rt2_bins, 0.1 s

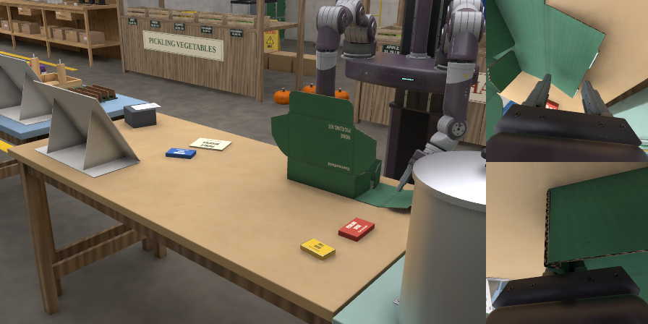R 506 -102 33, 55 3 -84, -7 100 -1, 13. L 491 285 38, 43 -24 -87, -6 95 -29, 60. Base. Camera 1794 865 662, -67 -65 -36, -69 72 0

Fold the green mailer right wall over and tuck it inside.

0 128 128 128 128 128 128 243 128 123 133 119 128 128 93 128 128 128
